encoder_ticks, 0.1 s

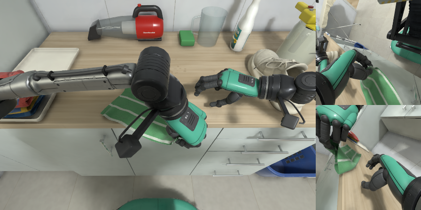R joints 25 78 -35 120 136 -31 -72, 430 -148 936, 22 49 -84, 33 77 54, 49, tips 15 15 124, 23 79 125, 6 79 125, -10 40 66, -21 39 59. L joints 79 28 -79 127 76 -77 -23, 301 -50 933, 30 14 -94, 39 88 26, 0, tips 15 -40 123, 23 -54 125, 5 -52 124, -10 -43 56, -22 -41 51. Torso joints 248. Base. Head 0 46. Camera 131 0 1292, 60 0 -80, 0 -100 0
2333,2936,1646,3415,3591,1697,1232,49,15,15,124,23,79,125,6,79,125,-10,40,66,-21,39,59,2945,2366,1150,3496,2908,1174,1786,0,15,-40,123,23,-54,125,5,-52,124,-10,-43,56,-22,-41,51,248,0,0,2048,2049,2570

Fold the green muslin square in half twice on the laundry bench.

2333,2936,1646,3416,3590,1697,1232,49,15,14,124,23,78,125,6,80,125,-10,40,66,-21,39,60,2936,2378,1149,3508,2911,1182,1775,0,18,-62,114,21,-42,120,5,-43,119,-10,-44,56,-21,-41,51,248,0,0,2048,2049,2570
